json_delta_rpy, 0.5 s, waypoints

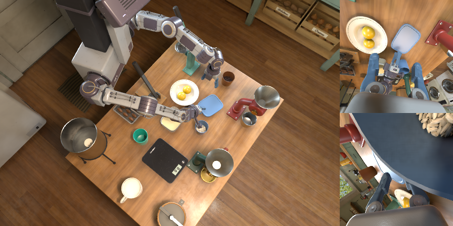R 541 -11 901, 41 56 -72, -42 -58 -69, 24. L 538 99 1065, 2 -18 -98, 95 -32 7, 72. Base. Camera 541 -565 2274, -12 33 -94, 94 33 0

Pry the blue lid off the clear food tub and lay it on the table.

{"right": {"position": {"x": -9.0, "y": -12.9, "z": 68.5}, "rotation": {"roll": 0.1, "pitch": 0.3, "yaw": 0.2}, "grip": 0.97}, "left": {"position": {"x": 0.2, "y": -0.1, "z": 0.0}, "rotation": {"roll": 0.1, "pitch": 0.0, "yaw": -0.1}}, "base": {"forward": 0.1, "left": 0.2, "turn_left": 0.0}}
